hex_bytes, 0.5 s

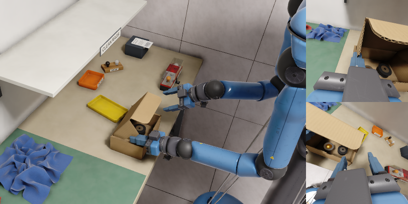R 158 908 1097, -77 58 27, -6 -48 87, 66. L 26 982 932, -90 23 37, 38 2 92, 2. Base. Camera 1085, 7 64 76, 99 -11 0

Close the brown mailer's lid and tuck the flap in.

A4283C724B535C336D4CD800800800800800800FFF800800800
